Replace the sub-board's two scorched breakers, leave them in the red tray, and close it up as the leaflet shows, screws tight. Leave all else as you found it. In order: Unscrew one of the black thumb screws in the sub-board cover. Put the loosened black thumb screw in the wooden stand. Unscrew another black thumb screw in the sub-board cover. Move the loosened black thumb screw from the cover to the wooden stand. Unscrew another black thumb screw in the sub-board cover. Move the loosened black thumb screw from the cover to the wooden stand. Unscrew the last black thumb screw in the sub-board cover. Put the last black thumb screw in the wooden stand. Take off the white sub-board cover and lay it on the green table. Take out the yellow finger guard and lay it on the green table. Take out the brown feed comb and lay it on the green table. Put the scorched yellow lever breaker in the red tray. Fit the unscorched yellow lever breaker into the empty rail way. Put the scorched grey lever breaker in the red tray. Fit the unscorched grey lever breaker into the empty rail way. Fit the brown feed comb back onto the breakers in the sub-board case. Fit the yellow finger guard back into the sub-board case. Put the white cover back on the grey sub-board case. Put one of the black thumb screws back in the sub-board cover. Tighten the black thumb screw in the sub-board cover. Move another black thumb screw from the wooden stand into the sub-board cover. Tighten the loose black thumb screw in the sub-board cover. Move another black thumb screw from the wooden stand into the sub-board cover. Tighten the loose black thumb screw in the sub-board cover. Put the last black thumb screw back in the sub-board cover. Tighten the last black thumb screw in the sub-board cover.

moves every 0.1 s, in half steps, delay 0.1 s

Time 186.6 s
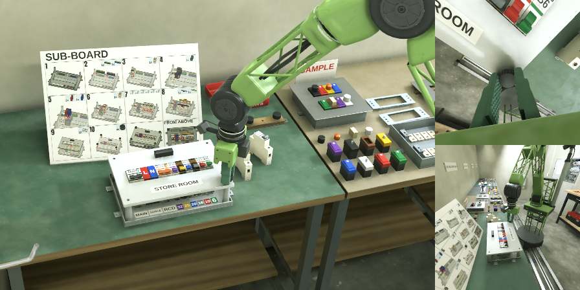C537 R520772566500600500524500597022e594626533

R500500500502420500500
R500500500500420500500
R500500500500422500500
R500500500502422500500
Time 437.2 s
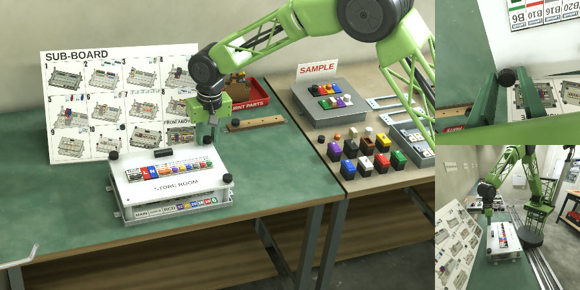C537 R507773604500600500415500448031e586641555

R500500500500456500500
R500500500500486500500
hold
hold
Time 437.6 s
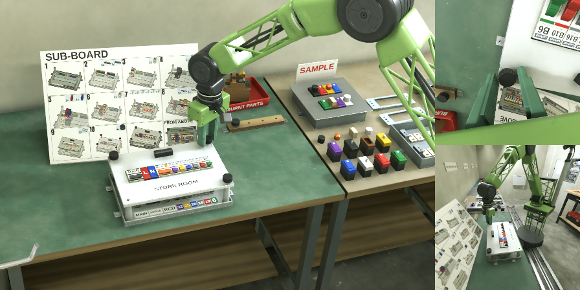C537 R507773604500600500432500426031e586641555

R500500500500534500479
R500500500500568500500
R500500500500578500500
R500500500500578500500
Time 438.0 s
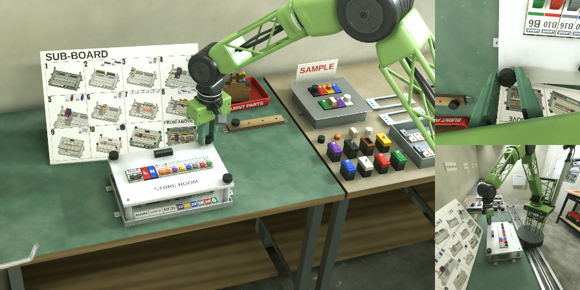C537 R507773605500600500412500452023e586641555

R500500500500578500500
R498500500500580500500
R498498500500580500500
R498498500500578500500
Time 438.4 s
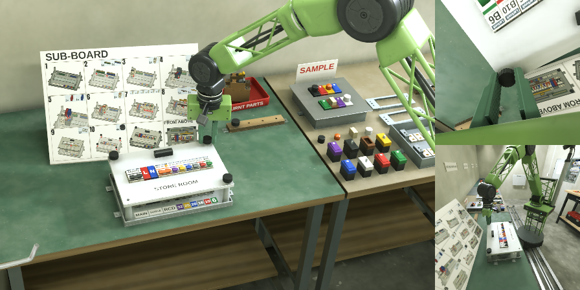C537 R507773605500600500401500511022e586641555

R498498500500578500500
R498498500500580500500
R496498499500580500500
R496498499500578500500
